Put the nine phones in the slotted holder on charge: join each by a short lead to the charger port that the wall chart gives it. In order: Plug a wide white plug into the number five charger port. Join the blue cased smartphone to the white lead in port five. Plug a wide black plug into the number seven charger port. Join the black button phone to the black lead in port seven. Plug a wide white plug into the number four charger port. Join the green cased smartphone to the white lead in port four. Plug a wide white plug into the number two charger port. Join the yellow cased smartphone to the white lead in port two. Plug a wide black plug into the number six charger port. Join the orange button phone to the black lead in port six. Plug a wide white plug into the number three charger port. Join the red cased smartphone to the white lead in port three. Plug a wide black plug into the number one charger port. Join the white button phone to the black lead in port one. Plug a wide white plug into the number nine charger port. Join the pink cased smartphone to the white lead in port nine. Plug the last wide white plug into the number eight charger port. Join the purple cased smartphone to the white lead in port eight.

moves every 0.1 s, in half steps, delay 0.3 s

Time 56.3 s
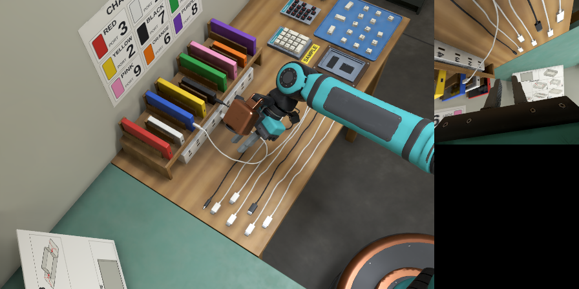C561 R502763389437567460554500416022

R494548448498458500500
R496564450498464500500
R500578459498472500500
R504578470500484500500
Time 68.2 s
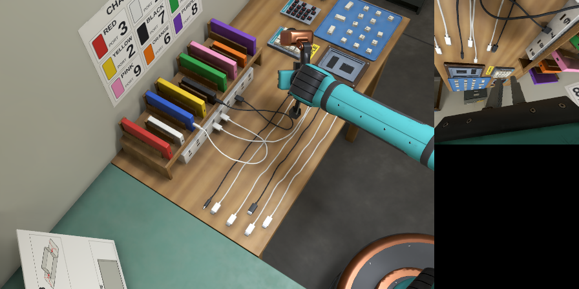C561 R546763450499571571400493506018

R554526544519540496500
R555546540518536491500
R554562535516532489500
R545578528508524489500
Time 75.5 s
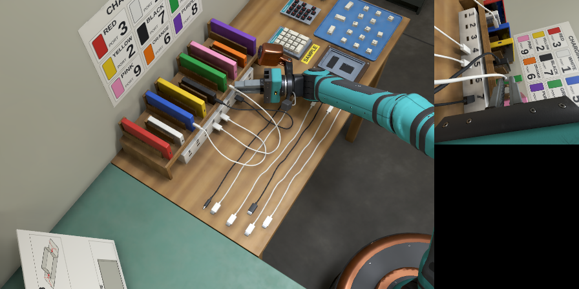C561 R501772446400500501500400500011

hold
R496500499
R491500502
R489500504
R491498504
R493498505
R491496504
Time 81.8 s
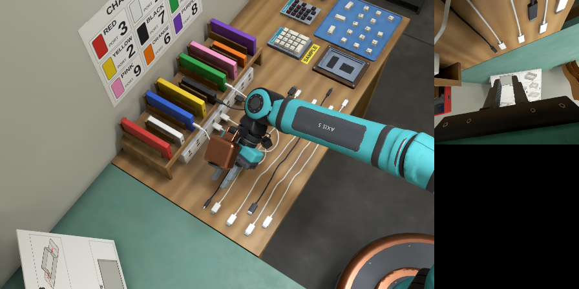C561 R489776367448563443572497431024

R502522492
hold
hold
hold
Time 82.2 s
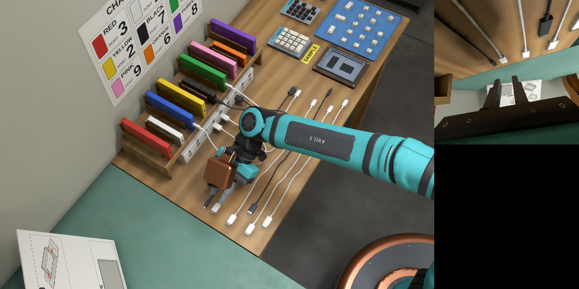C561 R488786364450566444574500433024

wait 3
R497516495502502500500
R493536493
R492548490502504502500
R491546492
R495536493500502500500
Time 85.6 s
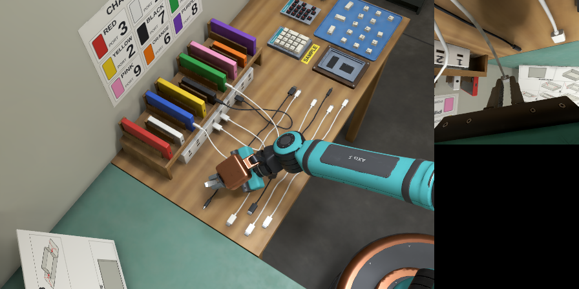C561 R484778374409540491521527406015

R499468535501542506500
R499468535497542504500
R499466536494542501500
R499464536491540496500
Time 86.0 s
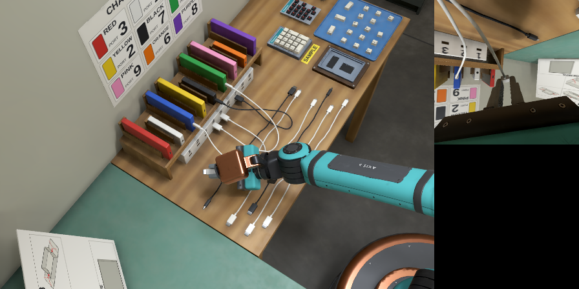C561 R484772381408534519491528405015

R498464538487540493500
R499466536483538493500
R498470538479534492500
R496474538476532489500
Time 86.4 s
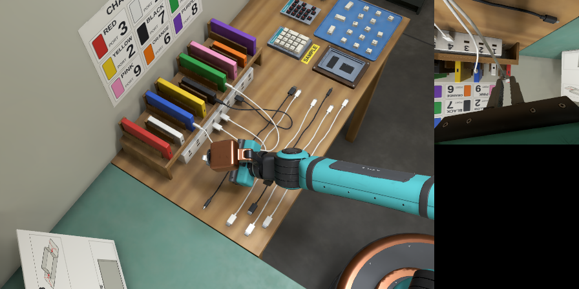C561 R483767387415538537470524407015

R498480540472528488500
R496492538470524486500
R497506534468520485500
R492536527472514486500
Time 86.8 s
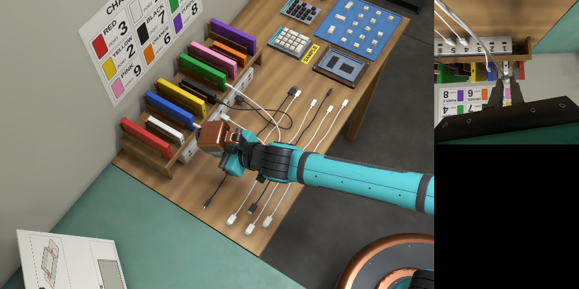C561 R483763395428551547451510413015

R492564521478510489500
R493588517
R495596515495502497500
R500596522
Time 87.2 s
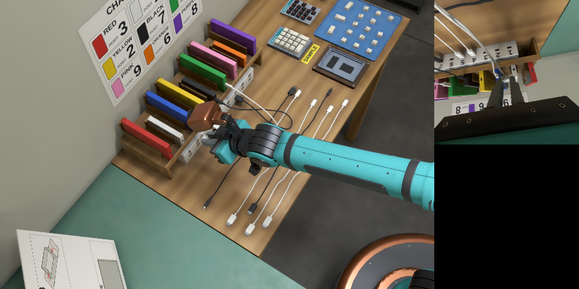C561 R481771400437564543444500417015

R500586531
R496566528
R493542517
R494520507
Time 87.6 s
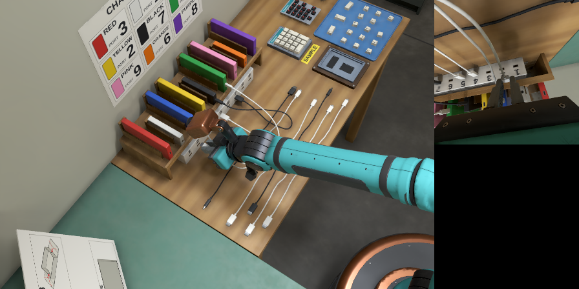C561 R480787404437566542444500417015

hold
hold
hold
hold
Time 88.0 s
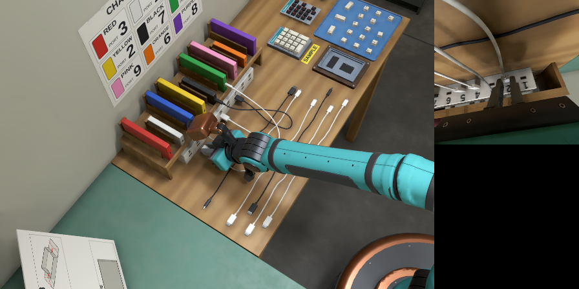C561 R479792407437565542444500417015

hold
hold
hold
hold
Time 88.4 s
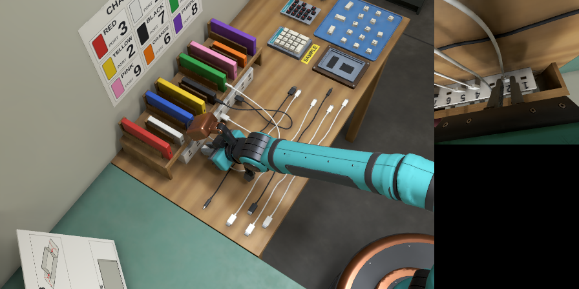C561 R479792407437565542444500417015

R497498504498502498500
R493500507496502497500
R490500508
R491500506
R493498507
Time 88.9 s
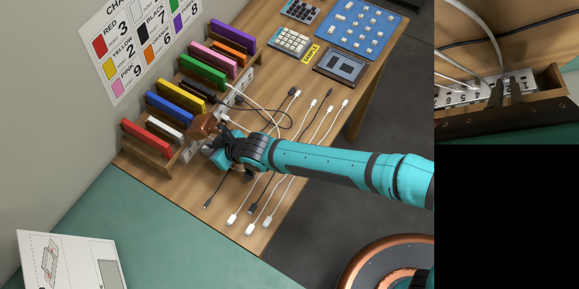C561 R479792407438566542444500417015

R493498505
R491498506
R491498506
R488498508
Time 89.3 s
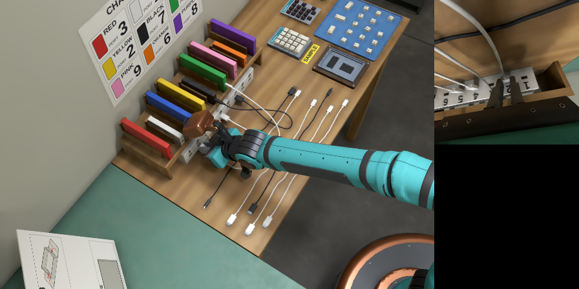C561 R477793408439567542443499418015

R488498508
hold
hold
hold
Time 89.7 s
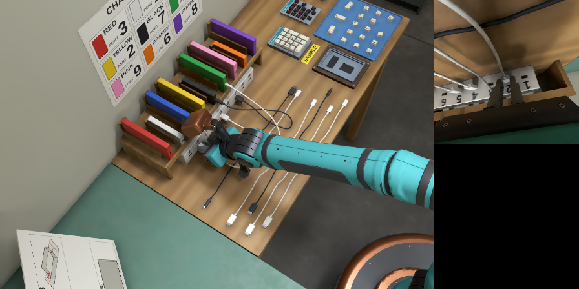C561 R475793409439567542443499418015

R500498502
R502498498
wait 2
R502498498500500500515
R502498498500500500508
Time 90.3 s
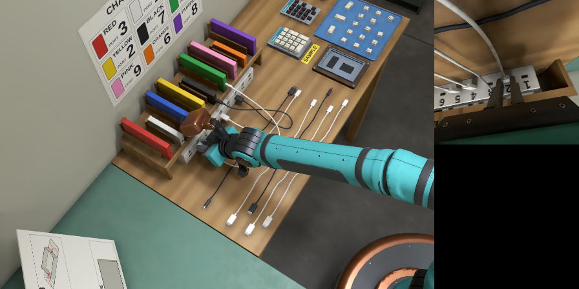C561 R475793409438567542443499418015

hold
hold
hold
hold
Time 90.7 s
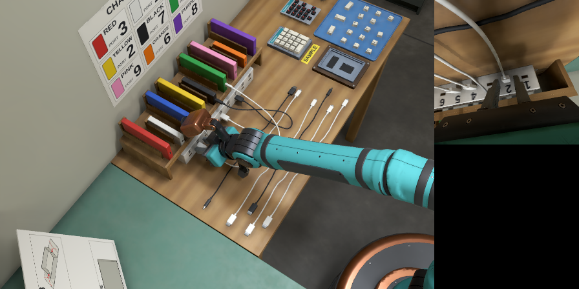C561 R476793409438567542443499418023

R519478487
R535456477
R552428466500502500500
R560418463500506500503
R570412477502514500500
R578416495504522501500
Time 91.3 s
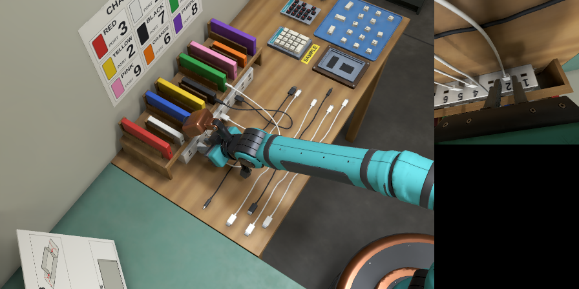C561 R479788407438567542443499418023

R583430525504530501500
R585446546504538501500
R583458562504542501500
R583464566506542501500
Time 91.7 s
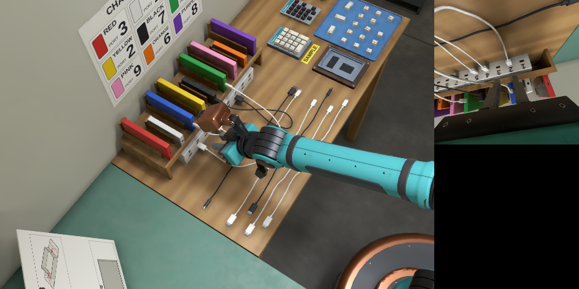C561 R492773403442566548436500424026

R582468568506542501500
R582474568506544501500
R580480569506544501500
R579486571506544501500
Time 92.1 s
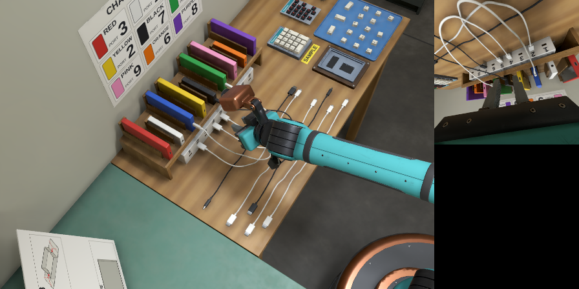C561 R507766414456564563419501442026

R577494573506544501500
R577502575506544501500
R574510576506544501500
R574516578506542501500
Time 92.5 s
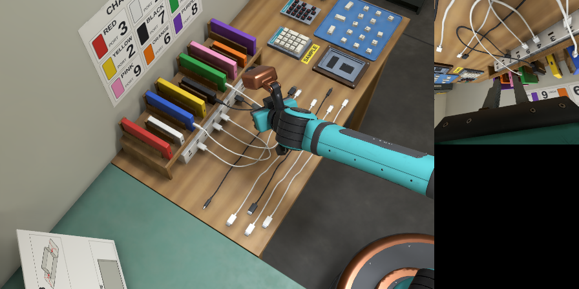C561 R522762427474562574406501466026

R572526578506542499500
R571538573506540499500
R559554561506532499500
R550568547504524501500
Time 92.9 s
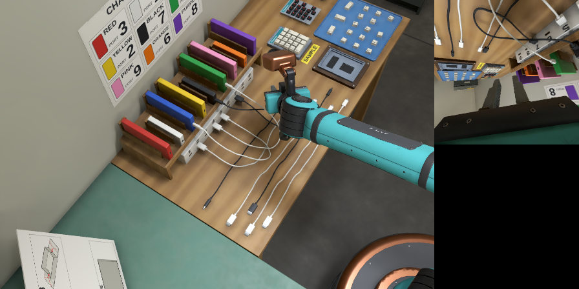C561 R538765443497559581400500496026

R534576531502516500500
R526578522500510500500
R516560511
R511540504
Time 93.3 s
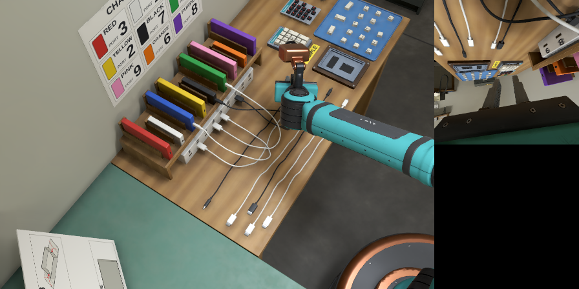C561 R546775452509557582401499511026

R506518501500502500500
hold
hold
R500498498
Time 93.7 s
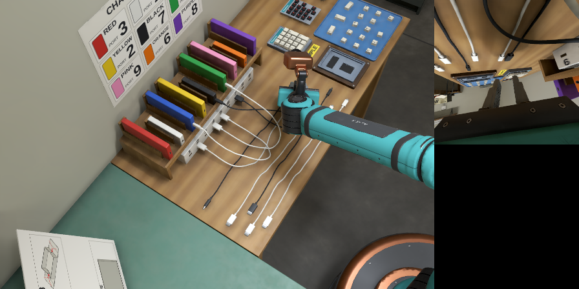C561 R549786454512557581401500515026

hold
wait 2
R496518497502498498486
R490538498
R490550500500496498500
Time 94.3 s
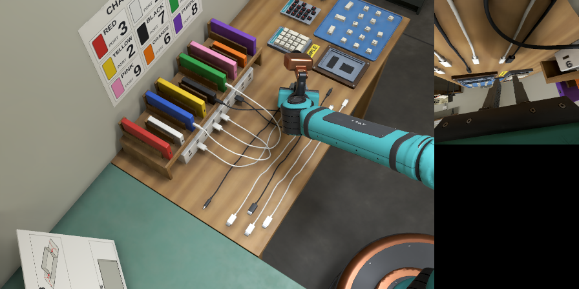C561 R549786454512557581401500515026

R494546501
R498534502
R500526502
R502518502
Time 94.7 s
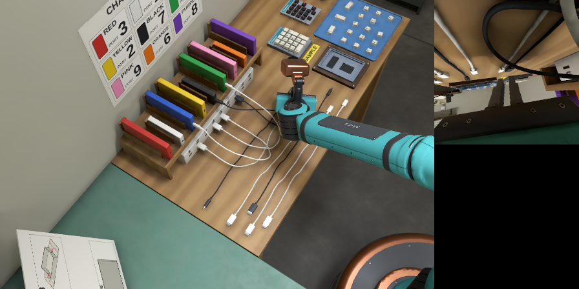C561 R548794454511556582401501513012

R502510500500500500495
R504502499
R504500499
R509498498
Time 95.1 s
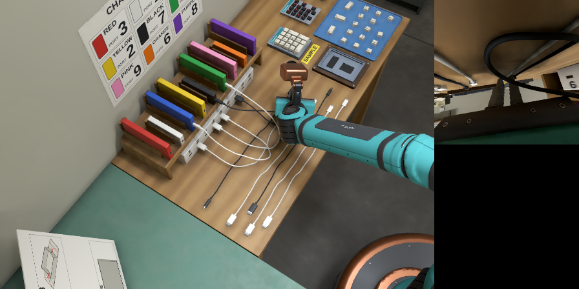C561 R548798455511556582401501513004

R513498496
R515498497
R515498497
hold
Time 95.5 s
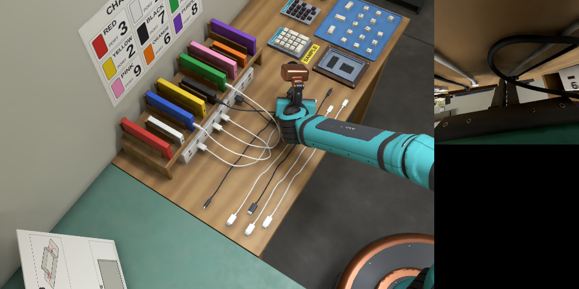C561 R549798455511556582401500513004

R505498497500500500524
R502498498
hold
hold
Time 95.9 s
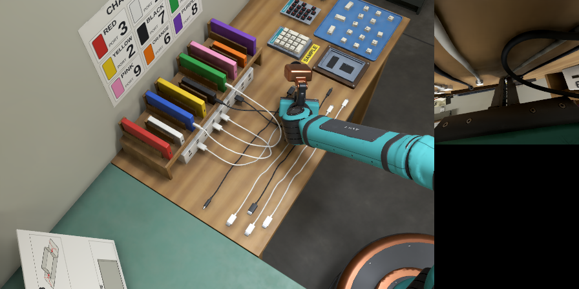C561 R551798455511556582401500513014

hold
R501498506
R499498514
R501498516
R501498516
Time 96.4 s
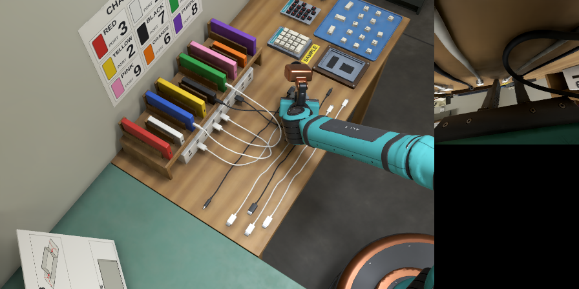C561 R551798455511556582401500513028

hold
R501500504
R502500500
R502500500500500500472
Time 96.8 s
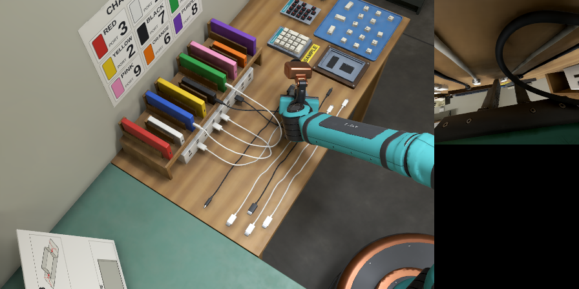C561 R550798458511556582401500513028

hold
hold
hold
hold
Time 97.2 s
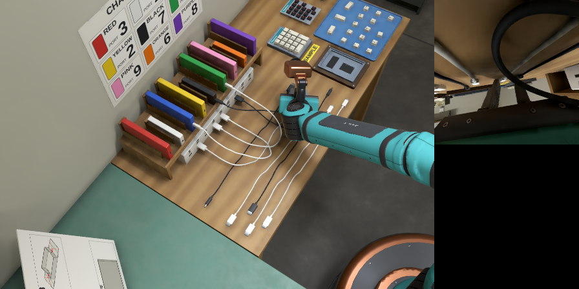C561 R551798458511556582401500513002

hold
R502496498500500500525
hold
hold
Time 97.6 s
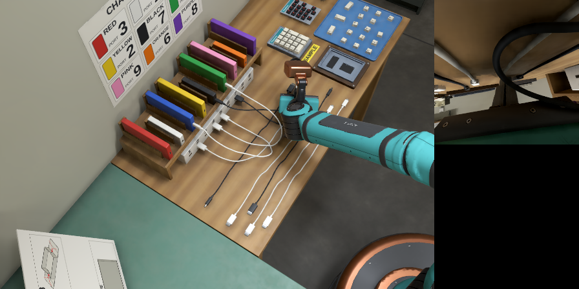C561 R551798458511556582401500513001

R500498498
R498486489
R497466477
R496450458
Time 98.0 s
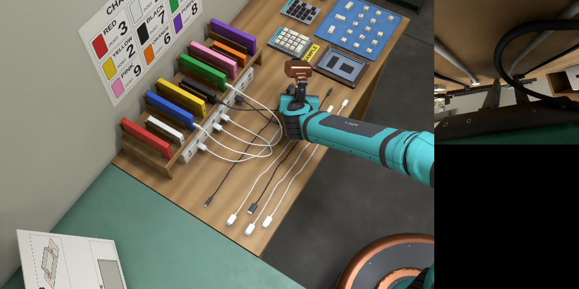C561 R551798458511557582401500513026

R495450442
R493462442
R495476454
R497486473
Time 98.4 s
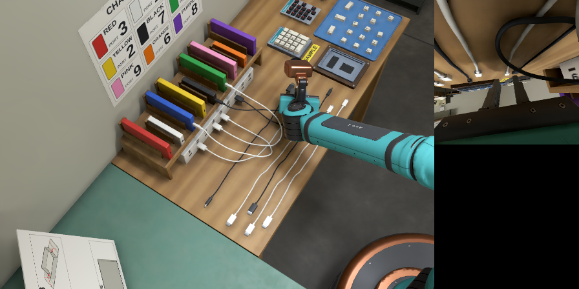C561 R550791452511556582401500513026

R498492487
hold
hold
hold
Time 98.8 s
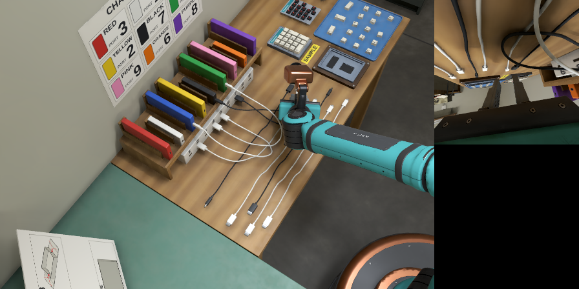C561 R549788446511556582401501513026

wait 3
R503508523500500500486
R503518547
R504528562500500502500
R503532558
R504532540
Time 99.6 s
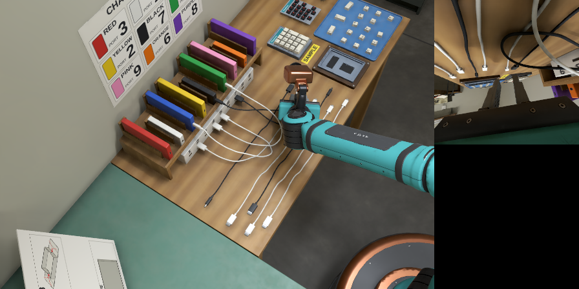C561 R549789448511557582401500513015

R502530523
R500520508502500500500
R502512500502500500495
R504504499
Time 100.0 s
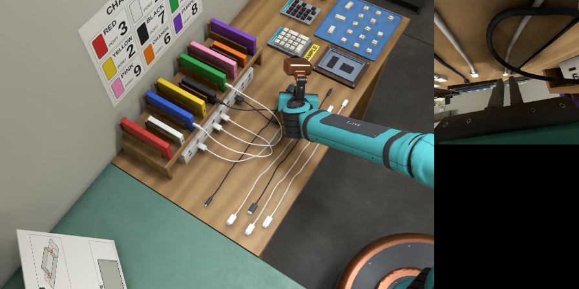C561 R550796458511557581401500513012

R507500497
R511498498
R513498496
R515498497500500500497
